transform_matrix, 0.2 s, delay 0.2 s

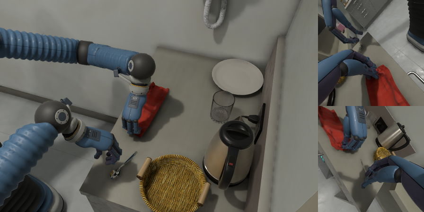R 639 231 832, -5 -3 -100, 87 48 -5, 20, tips 15 24 144, 23 59 142, 6 59 142, -11 60 137. L 641 404 778, -1 5 -100, -19 98 5, 0, tips 14 -34 144, 24 -45 143, 6 -44 142, -11 -46 138. Camera 1013 -76 1613, -31 56 -77, 88 48 -1
right matrix: -0.483 0.875 -0.048 0.639 0.876 0.482 -0.025 0.231 0.001 -0.054 -0.999 0.832; gripper: 0.020; thumb: 0.015 0.024 0.144; index: 0.023 0.059 0.142; middle: 0.006 0.059 0.142; ring: -0.011 0.060 0.137
left matrix: -0.981 -0.195 -0.009 0.641 -0.195 0.979 0.054 0.404 -0.002 0.054 -0.999 0.778; gripper: 0.000; thumb: 0.014 -0.034 0.144; index: 0.024 -0.045 0.143; middle: 0.006 -0.044 0.142; ring: -0.011 -0.046 0.138

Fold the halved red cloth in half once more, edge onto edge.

right gripper: 0.021; thumb: 0.015 0.024 0.145; ring: -0.010 0.060 0.137
left gripper: 0.028; thumb: 0.015 -0.020 0.145; index: 0.023 -0.063 0.142; middle: 0.006 -0.063 0.143; ring: -0.011 -0.063 0.137
